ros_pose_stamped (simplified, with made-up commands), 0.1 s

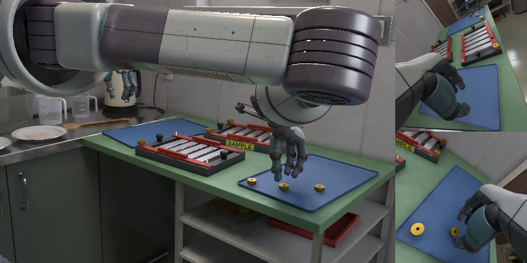R 637 -352 59, 0 0 -100, 100 -1 0, 35, tips 22 30 153, 30 85 155, 5 86 154. L 627 422 164, 0 0 -100, -41 91 0, 35, tips 21 -30 154, 30 -85 154, 5 -86 154. Base. Camera -315 -945 477, 69 67 -27, 71 -71 2
right_pose: {position: {x: 0.6373, y: -0.3523, z: 0.0593}, orientation: {x: -0.710, y: -0.704, z: -0.001, w: 0.002}}
right_gripper: {position: 0.0354}
right_thumb: {thumb_x: 0.0217, thumb_y: 0.0297, thumb_z: 0.1531}
right_index: {index_x: 0.0298, index_y: 0.0855, index_z: 0.1545}
right_middle: {middle_x: 0.0054, middle_y: 0.0857, middle_z: 0.1542}
left_pose: {position: {x: 0.6269, y: 0.4216, z: 0.1643}, orientation: {x: -0.212, y: 0.977, z: -0.001, w: 0.001}}
left_gripper: {position: 0.0350}
left_thumb: {thumb_x: 0.0209, thumb_y: -0.0301, thumb_z: 0.1536}
left_index: {index_x: 0.0303, index_y: -0.0852, index_z: 0.1545}
left_middle: {middle_x: 0.0055, middle_y: -0.0859, middle_z: 0.1545}
base: {forward: 0.0000, left: 0.0000, turn_left: 0.000}

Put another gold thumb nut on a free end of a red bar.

right_pose: {position: {x: 0.6373, y: -0.3523, z: 0.0443}, orientation: {x: -0.710, y: -0.704, z: 0.000, w: 0.002}}
right_gripper: {position: 0.0356}
right_thumb: {thumb_x: 0.0218, thumb_y: 0.0296, thumb_z: 0.1531}
right_index: {index_x: 0.0299, index_y: 0.0852, index_z: 0.1546}
right_middle: {middle_x: 0.0054, middle_y: 0.0864, middle_z: 0.1542}
left_pose: {position: {x: 0.6270, y: 0.4216, z: 0.1641}, orientation: {x: -0.212, y: 0.977, z: -0.001, w: 0.001}}
left_gripper: {position: 0.0345}
left_index: {index_x: 0.0303, index_y: -0.0845, index_z: 0.1549}
left_middle: {middle_x: 0.0055, middle_y: -0.0853, middle_z: 0.1544}
